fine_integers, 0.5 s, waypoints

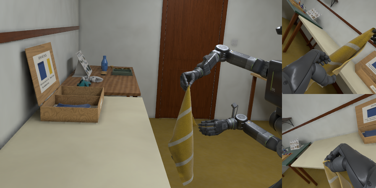R 566 -30 1132, 13 86 -50, 99 -7 12, 0, tips 17 42 124, 23 53 126, 5 48 126, -13 47 122, -28 49 109. L 467 -26 916, 87 -47 -18, -47 -88 0, 49, tips 15 -15 124, 21 -79 125, 4 -79 125, -12 -80 122, -27 -81 109. Base. Camera 940 1459 1447, -8 -97 -24, -100 7 5
56645,-2993,113177,-16301,-16257,-10634,0,1656,4158,12423,2253,5300,12649,493,4838,12575,-1260,4720,12186,-2773,4876,10876,46671,-2615,91590,21285,-5373,17843,4911,1525,-1456,12402,2123,-7860,12547,435,-7875,12502,-1213,-7981,12155,-2740,-8142,10914,0,0,0

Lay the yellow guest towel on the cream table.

56669,-3021,113175,-16314,-16263,-10614,58,2106,8197,9914,1843,2597,11328,492,3638,11882,-1261,4797,12170,-2760,4863,10870,49950,-4160,91521,21282,-5369,17841,3367,1481,-1943,12430,2067,-7452,12499,438,-7464,12500,-1213,-7537,12154,-2738,-7704,10914,-3,-1,-2
